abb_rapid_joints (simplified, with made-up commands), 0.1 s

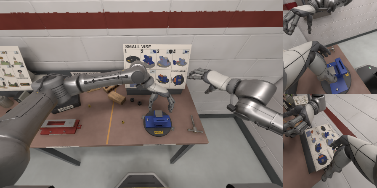R joints 3 73 -21 133 33 -26 17, 561 -302 225, 54 13 -83, 57 67 48, 104, tips 9 -10 133, 25 112 135, 7 113 135, -11 113 131. L joints 63 30 -65 108 93 -60 0, 459 -103 149, -39 -2 -92, -3 100 -2, 84, tips 10 -1 134, 25 -101 136, 6 -101 136, -12 -102 131. Torso joints 729. Base. Camera 132 -3 660, 65 0 -76, -1 -100 0
T_ROB_R: MoveAbsJ [3.0,72.7,-20.9,133.2,33.1,-25.6,16.8], v10, fine, tool0;
T_ROB_R: g_MoveTo 103.7;
T_ROB_R: Set_thumb [8.8,-10.0,133.0];
T_ROB_R: Set_index [24.9,112.3,134.9];
T_ROB_R: Set_middle [6.5,112.7,135.3];
T_ROB_R: Set_ring [-11.4,113.2,131.3];
T_ROB_L: MoveAbsJ [62.7,29.7,-65.1,108.4,93.1,-59.8,-0.3], v10, fine, tool0;
T_ROB_L: g_MoveTo 83.6;
T_ROB_L: Set_thumb [10.5,-0.9,133.7];
T_ROB_L: Set_index [24.9,-100.7,135.5];
T_ROB_L: Set_middle [6.2,-100.7,135.6];
T_ROB_L: Set_ring [-11.6,-101.7,131.2];
Set_torso [728.7];
Set_base [0.0,0.0,0.0];

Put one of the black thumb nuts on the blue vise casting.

T_ROB_R: Set_thumb [8.8,-9.9,133.1];
T_ROB_R: Set_index [24.9,112.2,134.9];
T_ROB_R: Set_middle [6.5,112.7,135.4];
T_ROB_R: Set_ring [-11.4,113.0,131.4];
T_ROB_L: MoveAbsJ [62.9,29.8,-64.9,108.5,93.5,-60.0,-0.1], v40, fine, tool0;
T_ROB_L: g_MoveTo 83.9;
T_ROB_L: Set_thumb [10.8,-1.0,133.7];
T_ROB_L: Set_index [24.9,-100.4,135.7];
T_ROB_L: Set_middle [6.3,-100.5,135.6];
T_ROB_L: Set_ring [-11.6,-101.5,131.2];
